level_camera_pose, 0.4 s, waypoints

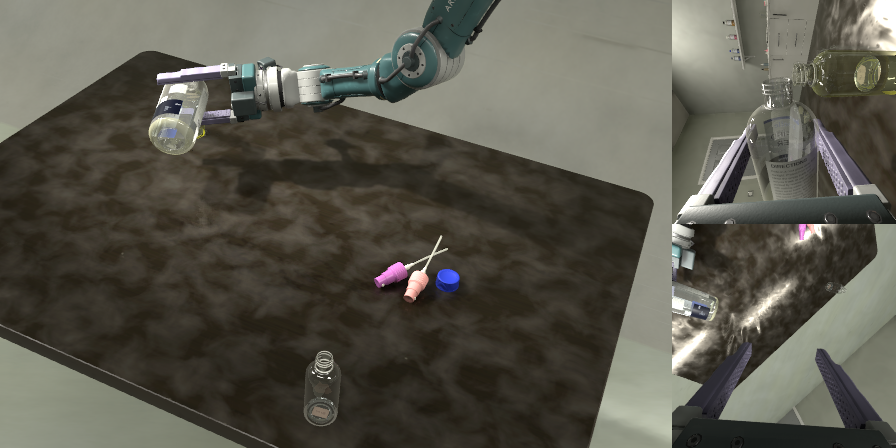R -142 361 949, 0 90 -44, 34 -42 -84, 80. L -220 646 1111, -99 14 -6, 13 99 9, 67. Camera 749, 4 62 78, 100 -6 0
R464590487500590456534458416080 L445661528401514494513599509067

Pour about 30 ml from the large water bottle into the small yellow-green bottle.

L448656525402515492513596526064
